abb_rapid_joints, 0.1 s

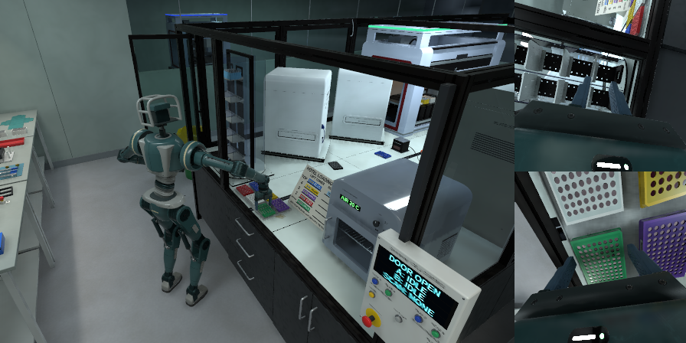R joints 70 94 -107 92 -90 53 -61, 288 -566 38, 0 1 -100, 86 -52 0, 94. L joints 5 58 -51 120 16 17 112, 360 81 162, 50 -87 1, 1 -1 -100, 34. Torso joints 455. Base. Camera -1261 -1384 1254, 77 43 -48, 49 -87 0
T_ROB_R: MoveAbsJ [70.4,93.6,-107.0,91.9,-89.6,53.5,-61.0], vmax, fine, tool0;
T_ROB_R: g_MoveTo 94.0;
T_ROB_L: MoveAbsJ [5.1,58.2,-51.2,119.6,15.7,17.3,111.6], vmax, fine, tool0;
T_ROB_L: g_MoveTo 33.7;
Set_torso [455.2];
Set_base [0.0,0.0,0.0];

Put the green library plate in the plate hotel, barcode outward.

T_ROB_R: MoveAbsJ [69.6,92.6,-107.6,91.0,-89.2,52.0,-61.1], vmax, fine, tool0;
Set_base [-0.1,0.2,0.0];
